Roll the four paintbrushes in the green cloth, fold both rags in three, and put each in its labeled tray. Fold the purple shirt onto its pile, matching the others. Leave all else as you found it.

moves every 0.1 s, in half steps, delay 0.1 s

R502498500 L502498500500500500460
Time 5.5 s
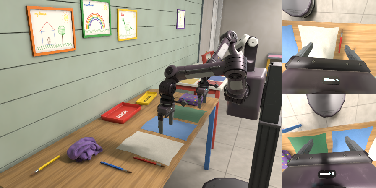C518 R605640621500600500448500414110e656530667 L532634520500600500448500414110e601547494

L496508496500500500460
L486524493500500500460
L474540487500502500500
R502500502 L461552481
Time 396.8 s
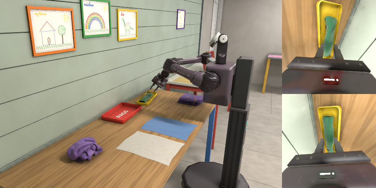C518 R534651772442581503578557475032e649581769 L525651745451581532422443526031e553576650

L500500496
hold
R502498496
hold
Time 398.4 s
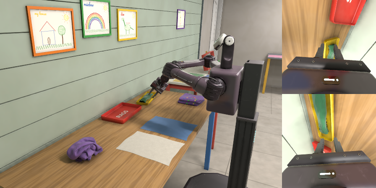C518 R529651728442581503578557475032e645581729 L520651701451581532422443526031e548577610

B474556500
B476551500
B479545500
B483538500
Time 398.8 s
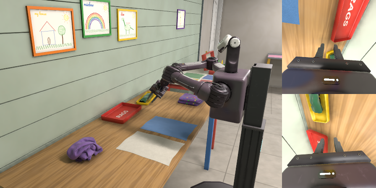C518 R526650702442581503578557475032e642582702 L517651675451581532422443526031e545577584

B487530500
B491520499
B495510500
hold
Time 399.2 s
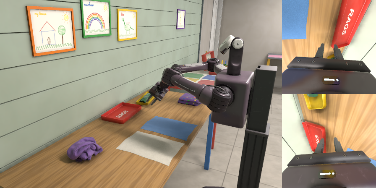C518 R525650689442581503578557475032e640582687 L516651662451581532422443526031e543577569

hold
hold
hold
hold
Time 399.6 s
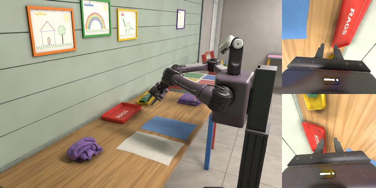C518 R525651690442581503578557474032e640582687 L516651663451581532422443526031e544577568

hold
hold
hold
hold
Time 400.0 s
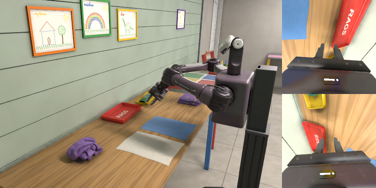C518 R525651689442581503578557475032e640581687 L516651662451581532422443526031e543577568

R504498494500500500492 L504498494500500500492
R517500479500502496500 L513500476498502496500
R533504461500504492500 L526504453496502494500
R548508442498506488500 L538508433494502490500
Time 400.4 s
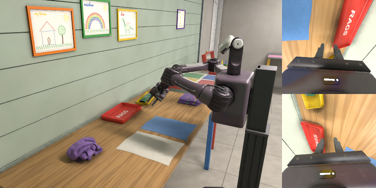C518 R527651687443582503579556474031e641581687 L518651659453582531421445527031e542576567

R558510432497506484500 L547510422490504488500
R561510428497506482500 L549510416487504486500
R561510428495506482500e500488498 L551510416489504486500e481480461
R561510430495508484500e496486496 L549512416489504486500e487470460
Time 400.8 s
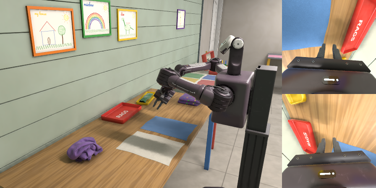C518 R540654672453588504583546469024e644581687 L528654643461588527418454533023e535575557

R563510428497508484500 L551512416487506486500e491466460
R563512428497506482500 L551512416487506486500e491472460
R561512428497506482500 L551512414489504486500e486484458
R559510428495508482500 L551510414489504484500e491482460
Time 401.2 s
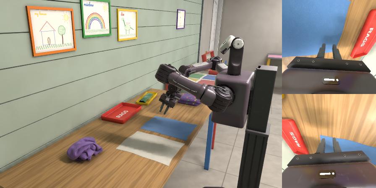C518 R554656657465593504586534463024e644578687 L539656625470593521415464539023e533568548

R561510428495508482500 L551510416487504484500e495476462
R563510428497506484500 L551510416487504486500e493488464
R561510428497506484500e467476485 L551510416489504486500e489500460
R561510426495506482500e463466481 L551510414489504486500e486506458
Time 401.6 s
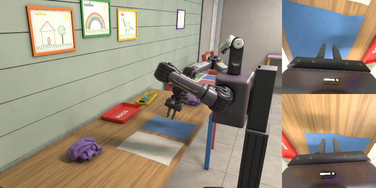C518 R568659642476597504588523457024e639576685 L550659607481597514414477545023e531564538

R561510426495506482500e461462477 L551512414489504486500e489510462
R563510428497508482500e457470476 L551512416487504486500e487508462
R561510430497508482500e455484478 L549510418487504486500e489508464
R558508434495506484500 L545508424490504488500e491508464
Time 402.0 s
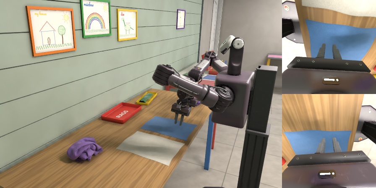C518 R581661626489599502587510452024e631568681 L561661588491599507413489549023e528565530

R552508442495504486500 L542508432492504488500e493510468
R542506452498504490500 L534506445492504490500
R531504465498504492500 L525504459494502494500
R517502481 L515502479
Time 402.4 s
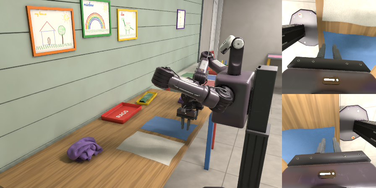C518 R591663615499600501586502449024e622567676 L570663575499600501414499551023e527567523

R506500494 L506500494
R502498498500500500500
hold
R500500500
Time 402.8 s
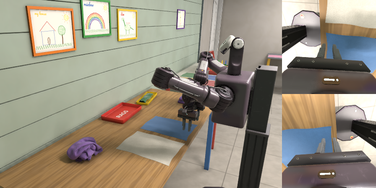C518 R593663613500600500585500448024e620568676 L571663573500600500414499551023e526567522

R500500500
hold
L502498502
R500500500
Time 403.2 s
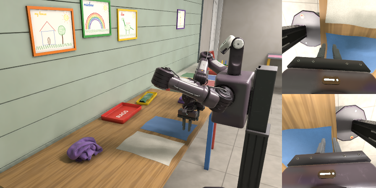C518 R593663613500600500586500448024e620568676 L571663573499600500414499551023e526567522

L502498502
hold
R502498500
L502500498
R502508500 L502508498
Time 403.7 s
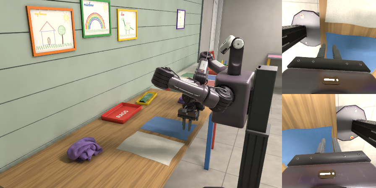C518 R592663613500600500586500448024e621568676 L571663574499600500414499551023e527567522

R500524500 L498524500
R498534502 L496536502
R496538502 L496538502
R496538502 L498536504
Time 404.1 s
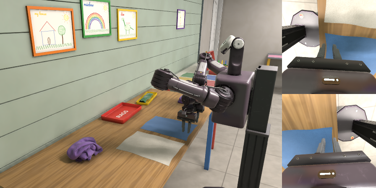C518 R592668614500600500585500448024e619571676 L570668574500600500414500551023e526570524

R498536500 L498536502
R498528500 L498528500
R500512500 L498512500
hold
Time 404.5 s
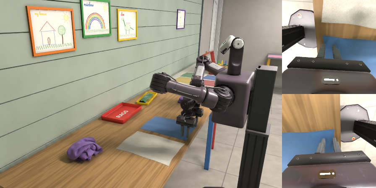C518 R591676614500600500586500448024e616576676 L569676575500600500414500551023e524575526

hold
hold
R500500500 L502500500
R500502500 L502502500
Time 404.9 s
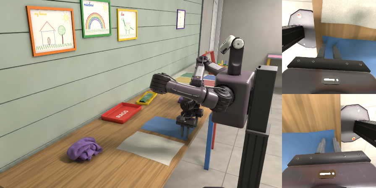C518 R591676614500600500586500448024e616576676 L569676575499600500414499551023e524575526

R502504498 L502504500
R502504498
L502502498
hold
L502500498500500498500
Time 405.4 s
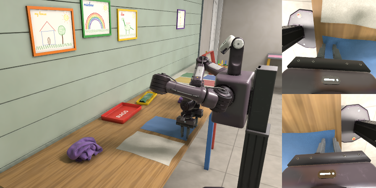C518 R591677614500600500586500448024e616576676 L569677575499600500414499551023e524576527

hold
hold
R502502498500500500497 L502502500500500500497
hold
hold
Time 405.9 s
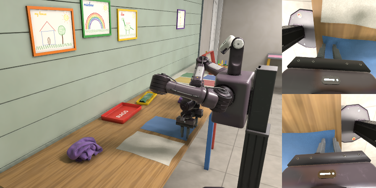C518 R591677614500600500586500448024e616576676 L569677575500600500414500551023e524576526

R502504498500500500496 L502502498500500500508
L502502498500500500497
R502502500500500500497
hold
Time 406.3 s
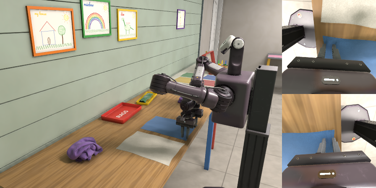C518 R591677614500600500586500448018e615576676 L569677575500600500414500552020e524576526

R502502500500500500497 L502502498500500500496
hold
R502504498500500500497 L500500500500500500497
L500502500
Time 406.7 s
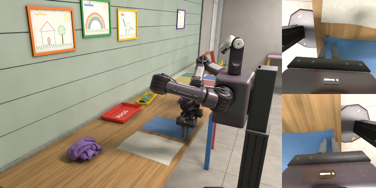C518 R591677614500600500586500448012e616576676 L569677575500600500414500552014e524576526

R502502500500500500497 L500502500500500500497
hold
R500502500500500500497 L502502498500500500497
L502504498
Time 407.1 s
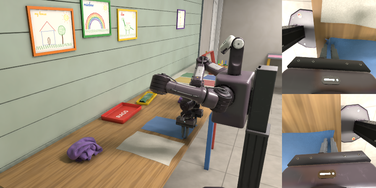C518 R591676614500600500586500448004e616577676 L569677575500600500414500552010e524576526

R500504500500500500497
hold
hold
R502502500
hold
hold
R502504498
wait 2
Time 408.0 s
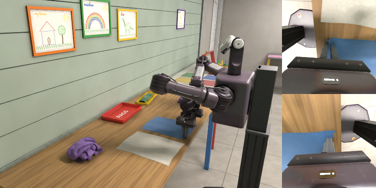C518 R591676614500600500586500448000e616577676 L569677575500600500414500552010e524576526

R502502500
hold
hold
L502500500
hold
L500500498
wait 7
R502502500500500500524 L502500500500500500514
hold
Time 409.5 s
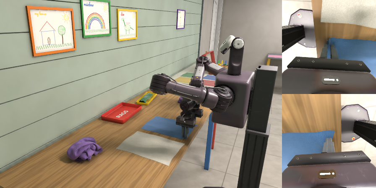C518 R591676614500600500586500448000e616577676 L569676575501600500414500552009e524576526

hold
hold
hold
hold
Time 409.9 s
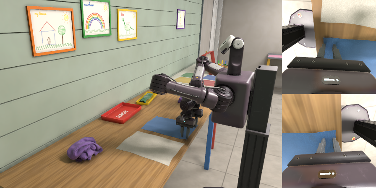C518 R591676614500600500586500448023e616577676 L569676575501600500414500552023e524576526

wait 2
R498500500502500500512 L496498500500500502512
R494498504 L492498500
R496498504500500502500 L494500500
R500498500
hold
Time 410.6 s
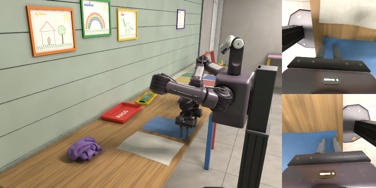C518 R590676615500600500586500448025e616576676 L568676575500600500414500552033e524576526

hold
hold
hold
R504502498 L502502500
R506504496
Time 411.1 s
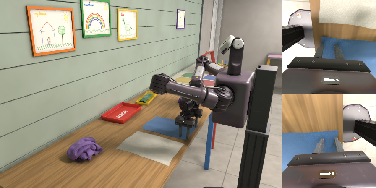C518 R590676615499600500586501448035e616576676 L568676575500600500414500552035e524576526

L504502498
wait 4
R502504500 L502504498
hold
hold
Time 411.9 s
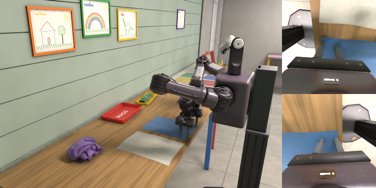C518 R590676615500600500586500448035e616577676 L568677575500600500414500552035e524576526

hold
hold
R502506500
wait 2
R502506500500500500497 L502504500500500500497
R502504500
hold
R502504500502500500508 L502506498500500500508
L502504498500500500497
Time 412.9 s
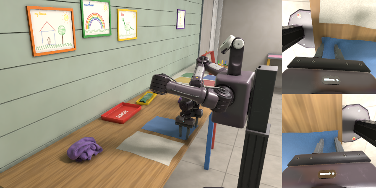C518 R590677615500600500586500448035e616577676 L568677575500600500414500552032e524576526

R502506500500500500500
hold
R504504500 L502504498500500500508
R502504500500500500508 L502504500500500500497
